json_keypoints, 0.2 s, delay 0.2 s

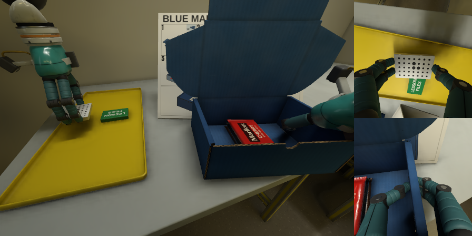R 489 -243 848, 65 -1 -76, 7 -100 6, 3, tips 0 -12 143, 12 8 145, -12 8 146. L 465 305 874, -1 -1 -100, 88 48 -1, 75, tips 0 48 145, 12 -44 146, -12 -44 146. Base. Head 7 33. Camera 196 11 1046, 83 10 -55, 12 -99 0
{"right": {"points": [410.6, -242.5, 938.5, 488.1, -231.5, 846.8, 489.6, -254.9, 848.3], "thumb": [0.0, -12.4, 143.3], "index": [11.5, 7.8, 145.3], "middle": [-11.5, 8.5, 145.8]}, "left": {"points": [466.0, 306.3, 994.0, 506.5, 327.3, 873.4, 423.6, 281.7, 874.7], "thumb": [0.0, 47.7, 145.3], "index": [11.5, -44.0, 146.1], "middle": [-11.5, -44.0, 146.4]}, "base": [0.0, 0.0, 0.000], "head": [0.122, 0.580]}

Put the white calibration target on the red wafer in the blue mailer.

{"right": {"points": [409.9, -242.8, 938.3, 487.7, -233.3, 846.9, 489.0, -253.2, 848.1], "thumb": [0.0, 4.4, 134.6], "index": [11.5, -6.8, 137.7], "middle": [-11.5, -10.5, 135.9]}, "left": {"points": [445.6, 248.7, 1023.4, 476.8, 270.8, 902.9, 413.4, 222.6, 904.0], "thumb": [0.0, 29.9, 144.2], "index": [11.5, -29.7, 145.2], "middle": [-11.5, -30.6, 145.4]}, "base": [0.0, -0.2, 0.000]}
